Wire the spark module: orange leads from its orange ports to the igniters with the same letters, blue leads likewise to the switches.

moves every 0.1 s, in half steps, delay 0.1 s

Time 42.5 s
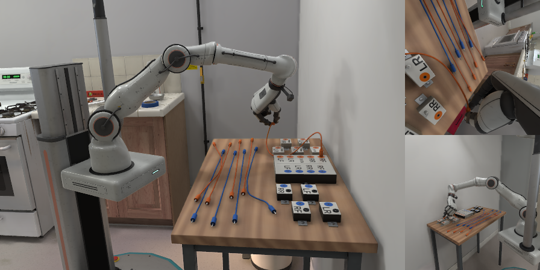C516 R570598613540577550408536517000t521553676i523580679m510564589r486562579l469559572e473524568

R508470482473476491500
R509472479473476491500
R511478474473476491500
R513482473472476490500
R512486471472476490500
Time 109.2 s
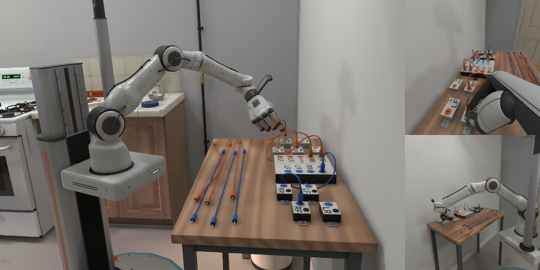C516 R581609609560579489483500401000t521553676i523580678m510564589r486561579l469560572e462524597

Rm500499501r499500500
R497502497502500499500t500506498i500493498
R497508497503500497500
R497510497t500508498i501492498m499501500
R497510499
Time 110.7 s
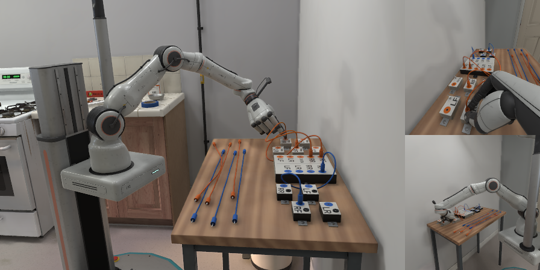C516 R581613609562578490483501401000t522554676i523579678m509564589r485561579l469560572e463524597

Rt503529488i505471487
R497514497t503530488
R497516497
R499520498
R499522498
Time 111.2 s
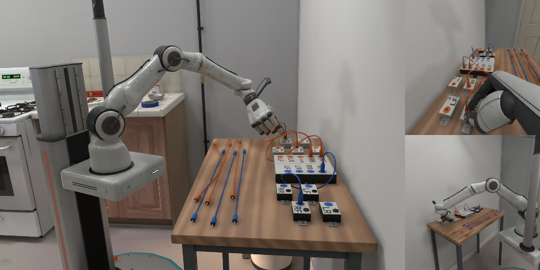C516 R580613609562578490483501401000t523554676i524579677m509564589r485561579l469560572e463525597

R499524496
R499528496
R499528496
R497522497
R499520496
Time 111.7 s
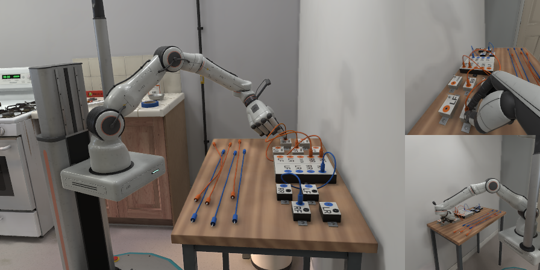C516 R580614609563577490483501401000t523554676i524579677m509564589r485561579l469560572e463525598

R499508496
R500502496
R501502497
hold
hold
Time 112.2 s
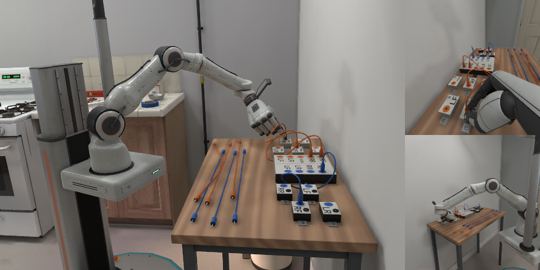C516 R580614609562578490483501401000t522554676i523579677m509564589r485561579l469560572e463525597

R499502496t501518493i502482493
Rt500503499i500497499
R499500498t500499500i500501500
R495496498t500499500i500502500
R485488500503502501500t500499500i500502500
R473478502506506504500t500499500i500502500
R468466500513512510500t500496500i500504500m500500503r500499502l500499502
R471460498519518516500t500495500i499504500m500499507r501496505l501497504
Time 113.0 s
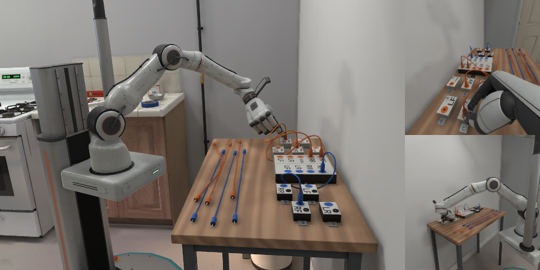C516 R577611610559580491480504402000t522551676i524582678m509564589r485561580l469560572e460521596

R478454494525520520500i499504500m500499505r500497509l501497508
R482456492525522520500m500499509r500499505l501499504
R485454489525522520500t499499500i499501500m500501506r500500503l500500502
R485456489525522520500m500501506r500500503l500500502
R483456483525520520500m500500503
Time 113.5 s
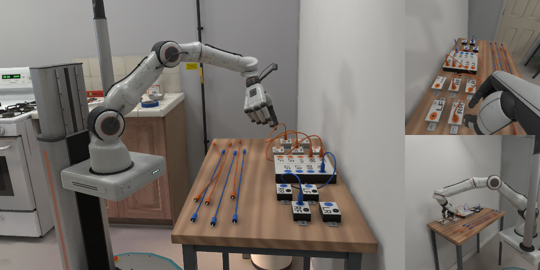C516 R570600608544590500459520411007t522547676i523586678m509563600r486558587l469557579e463520591

R479462480525520520500m500500503r500500503l501500502
R473468476525522520500r500500503l501500502
R468474474525522520500m500500502r500500503l501500502
R465480471525522520500m500499502l500500502
R463486472525522520500r500500502l500499502
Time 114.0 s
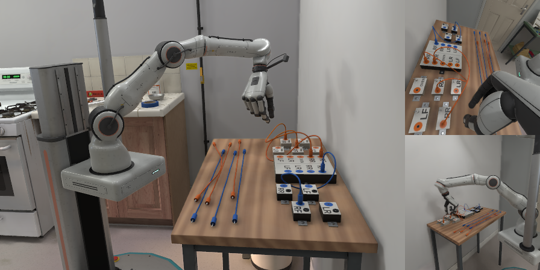C516 R563591604529595514438530428007t521546676i522586678m509562604r486558593l469557583e465519583

R463492472525522520500
R460496471525520520500l501499501
R460498469525520520500
R460500469525522520500
R460504469525522520500
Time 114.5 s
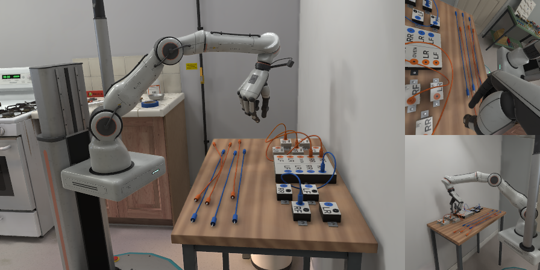C516 R552590597517593532420532450006t521546676i522586678m509562605r486557594l470555585e464515572

R460508471525520520500
R462512470523520521500
R463516472523522521500
R464524474525520520500
R467530477525520520500
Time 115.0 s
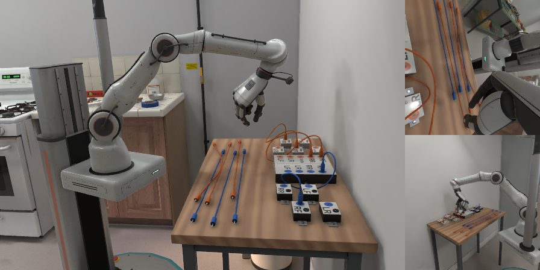C516 R542593591509586551406525475006t521546676i522586678m509562605r486557594l470555585e463512562

R475536480525520520500
R480542482525520520500
R481546486525522520500
R484544487523522519500
R487546488523520519500
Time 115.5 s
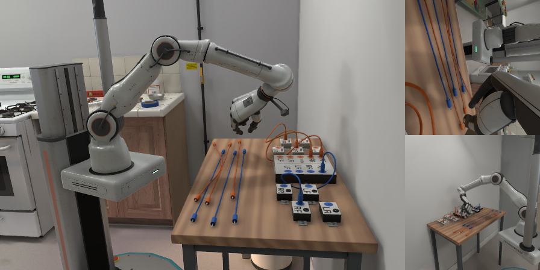C516 R536604587507573568400510499006t521546676i522586678m509562605r486557594l470555585e467517553

R490546491524520516500
R491544495518516512500
R494538496512510508500
R495522498
hold
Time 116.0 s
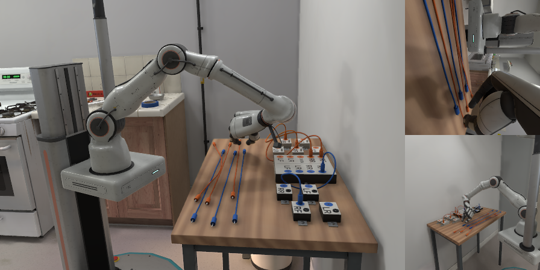C516 R535615586509561578401496514006t521546676i522586678m509562605r486557594l470555585e473523548

hold
R497498499
R497500499500500500500
hold
hold
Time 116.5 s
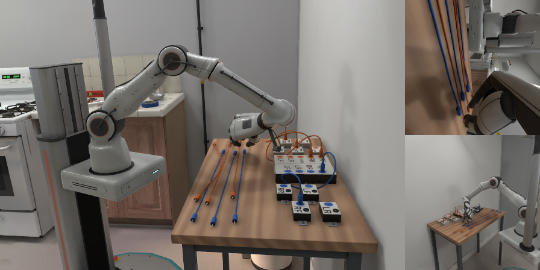C516 R535615586509561578401496514006t521546676i522586678m509562605r486557594l470555585e473523548

R498500501
hold
hold
hold
R504510499
R509520496
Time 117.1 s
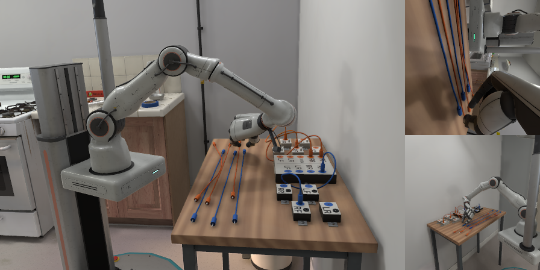C516 R535616587509561578401496514006t521546676i522586678m509562605r486557594l470555585e473524548

R507524497
R501518497
R499508498
R499502498
R500506500
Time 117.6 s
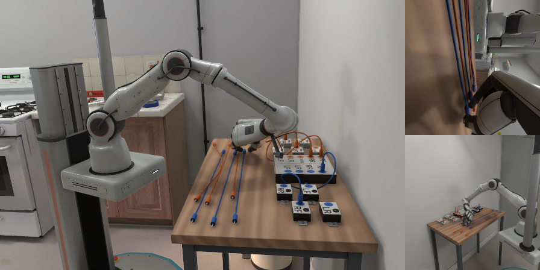C516 R537621586509561579401496514006t521546676i522586678m509562605r486557594l470555585e476527548

R500512500
R500508500
hold
Rt502502500i500498500r500500499
Rt503506499i501494499m500500496r500500496l500501497
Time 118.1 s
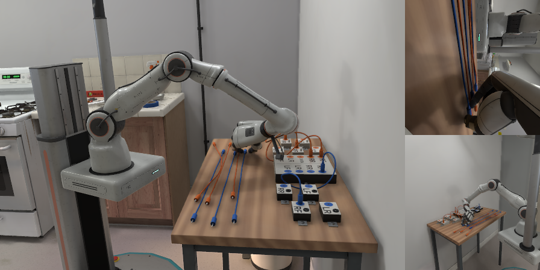C516 R537623586509561579401496514006t519547676i522587678m509562605r486557594l470555585e476528548

R496502501t503511497i502489497m500499495l501500496
R494502500t503517495i503482494r500500496l501501496
R492504501t503515495i503483494m500500495r500500496l501501496
Rm500500495r500500496
R495504498r500501496l500501497
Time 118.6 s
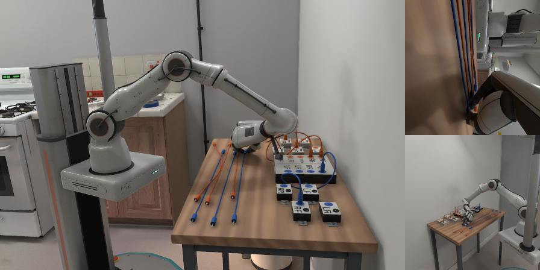C516 R536622586509561579401496514000t521554674i523581677m509562599r486557588l470557579e476528548

Rt502513496m500500496r500501496l500501497
Rm500500496r500501496l500501497
Rm500500496r500501496l500501497
Rm500500496r499501496l500501497
R496500500
